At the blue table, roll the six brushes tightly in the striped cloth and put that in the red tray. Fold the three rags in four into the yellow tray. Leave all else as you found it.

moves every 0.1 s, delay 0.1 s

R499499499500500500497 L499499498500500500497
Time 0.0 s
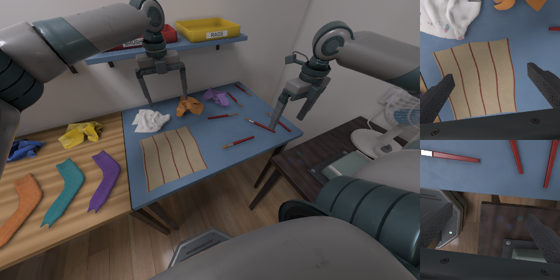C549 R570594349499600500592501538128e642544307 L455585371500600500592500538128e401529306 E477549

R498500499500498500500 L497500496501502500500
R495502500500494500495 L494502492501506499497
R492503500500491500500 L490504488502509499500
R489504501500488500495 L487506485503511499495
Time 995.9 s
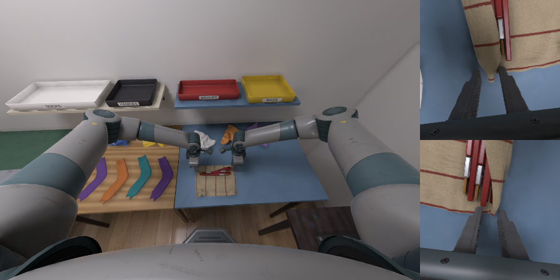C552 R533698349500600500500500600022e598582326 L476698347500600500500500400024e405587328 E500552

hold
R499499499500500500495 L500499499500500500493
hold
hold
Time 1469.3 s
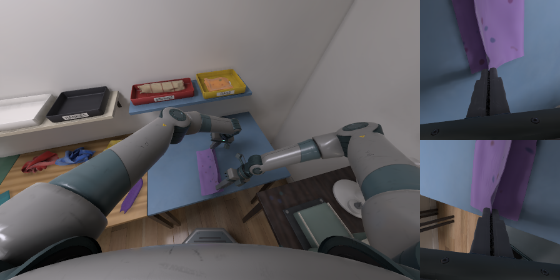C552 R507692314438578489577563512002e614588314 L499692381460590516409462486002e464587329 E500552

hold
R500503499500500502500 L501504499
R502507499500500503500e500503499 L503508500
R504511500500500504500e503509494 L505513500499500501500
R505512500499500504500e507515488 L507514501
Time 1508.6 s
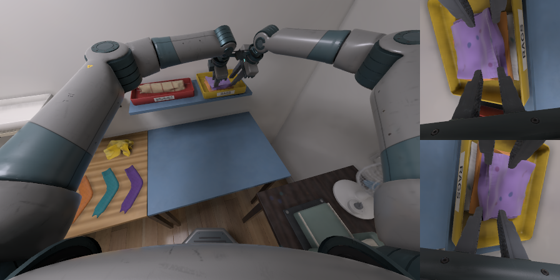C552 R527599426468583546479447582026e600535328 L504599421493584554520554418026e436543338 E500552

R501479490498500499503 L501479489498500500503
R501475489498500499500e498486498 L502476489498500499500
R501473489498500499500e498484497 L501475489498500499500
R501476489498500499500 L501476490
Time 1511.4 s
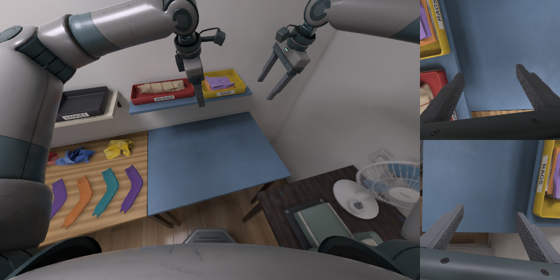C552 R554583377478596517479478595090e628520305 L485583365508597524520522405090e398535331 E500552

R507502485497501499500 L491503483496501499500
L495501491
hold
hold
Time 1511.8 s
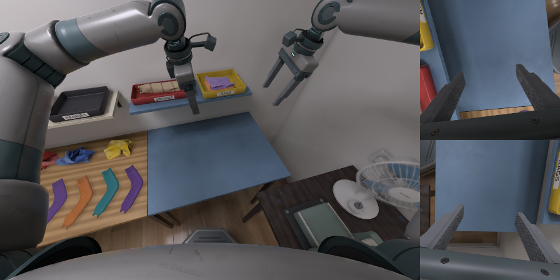C552 R558585371479597513481483597090e631520302 L481585358510598520519517403090e393537329 E500552

R499499499
hold
hold
hold
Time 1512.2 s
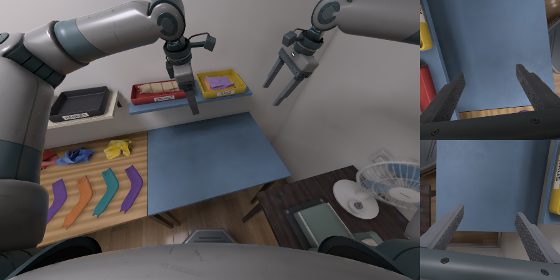C552 R558585371479597513480483597090e631520302 L481585358510598519519517403090e393537329 E500552

hold
hold
hold
hold
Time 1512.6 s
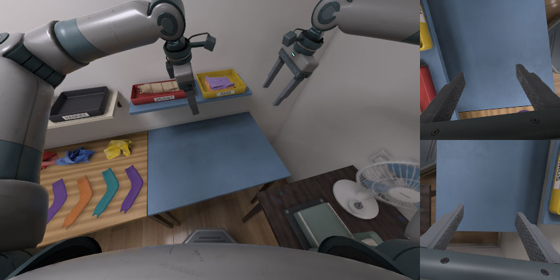C552 R558585371479597513480483597090e631520302 L481585358510598519519517403090e393537329 E500552

hold
hold
hold
hold
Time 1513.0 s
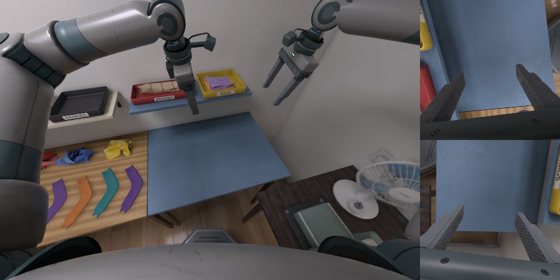C552 R558585371479597513480483597090e631520302 L481585358510598519519517403090e393537329 E500552

done
